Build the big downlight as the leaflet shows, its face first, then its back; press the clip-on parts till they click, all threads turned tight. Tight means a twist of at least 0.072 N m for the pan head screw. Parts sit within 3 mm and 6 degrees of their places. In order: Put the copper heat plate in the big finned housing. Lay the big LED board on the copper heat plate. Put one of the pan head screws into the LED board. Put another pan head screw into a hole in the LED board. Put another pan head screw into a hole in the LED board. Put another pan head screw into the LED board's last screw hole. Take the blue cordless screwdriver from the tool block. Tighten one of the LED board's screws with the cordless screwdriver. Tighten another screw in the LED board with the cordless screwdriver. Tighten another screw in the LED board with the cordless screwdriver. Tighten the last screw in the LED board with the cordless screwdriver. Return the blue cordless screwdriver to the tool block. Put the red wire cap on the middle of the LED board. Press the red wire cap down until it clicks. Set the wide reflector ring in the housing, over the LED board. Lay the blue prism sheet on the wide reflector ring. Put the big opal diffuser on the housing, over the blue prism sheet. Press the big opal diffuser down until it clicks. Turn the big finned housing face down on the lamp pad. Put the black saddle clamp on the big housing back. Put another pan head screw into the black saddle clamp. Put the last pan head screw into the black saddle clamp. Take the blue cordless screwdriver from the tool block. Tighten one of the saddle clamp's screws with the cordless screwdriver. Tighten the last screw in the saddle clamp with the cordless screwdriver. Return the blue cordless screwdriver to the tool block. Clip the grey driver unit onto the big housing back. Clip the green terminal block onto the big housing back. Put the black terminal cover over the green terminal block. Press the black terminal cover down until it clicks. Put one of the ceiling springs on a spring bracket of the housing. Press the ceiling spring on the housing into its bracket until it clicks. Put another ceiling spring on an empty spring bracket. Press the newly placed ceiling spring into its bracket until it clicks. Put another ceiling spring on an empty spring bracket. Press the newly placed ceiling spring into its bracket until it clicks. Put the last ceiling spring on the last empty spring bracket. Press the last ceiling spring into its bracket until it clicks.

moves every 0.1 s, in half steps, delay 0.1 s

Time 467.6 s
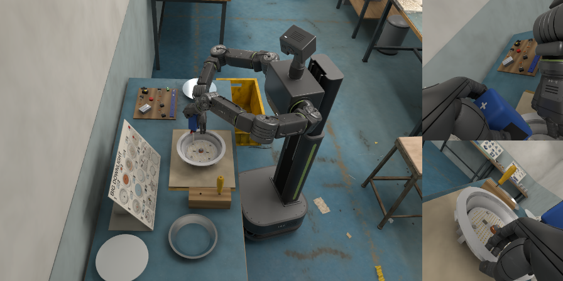C546 R503829579500599485502485401014t514528604i520554606m506554605r491536547l482535543e524780678 L490791562503600507588501452036t514487604i521438605m506439605r491464547l482465542e560736493

Lt502464488
hold
hold
hold
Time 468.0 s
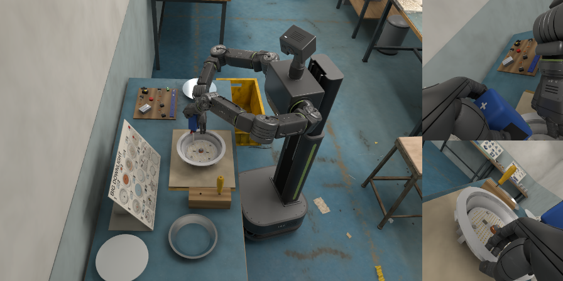C546 R503829579500599485502485401014t514528604i520554606m506554605r491536547l482535543e524780678 L490791562503600507588501452036t513487604i521438605m506439605r491464547l482465542e560736493

hold
L503512500
hold
hold
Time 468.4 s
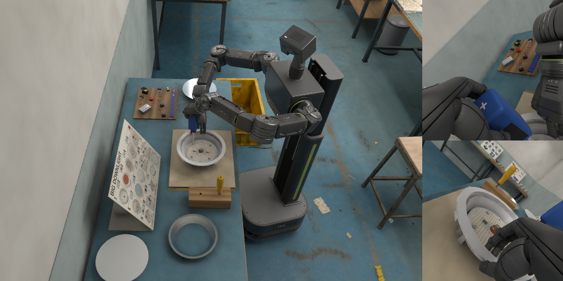C546 R503829579500599485502485401014t514528604i520554606m506554605r491536547l482535543e524780678 L490791562503600507588501452036t513487604i521438605m506439605r491464547l482465542e560736494

hold
Rt502532483i497481492
hold
hold
